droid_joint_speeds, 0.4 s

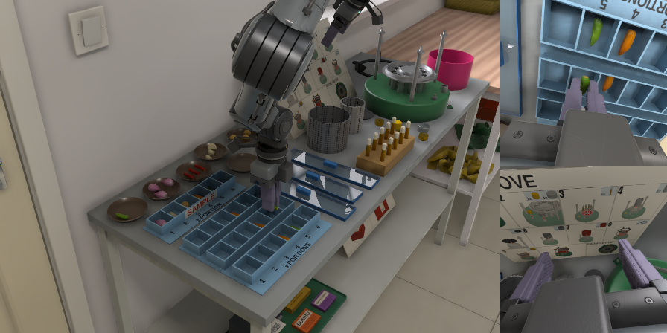R joints 6 64 -40 133 -53 -64 110, 349 -277 255, 48 -7 -87, 8 -99 12, 94. L joints -11 59 -48 109 -37 -46 -80, 168 305 53, 0 0 -100, -6 100 0, 11. Torso joints 627. Base. Camera -356 1075 739, 51 -67 -53, -80 -60 0

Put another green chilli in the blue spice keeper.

[0.00, 0.00, 0.00, 0.00, 0.00, 0.00, 0.00, 0.00, 0.02, -0.03, -0.01, -0.04, 0.01, 0.01, -0.02, 0.89, 0.000, 0.000, 0.000, 0.000]
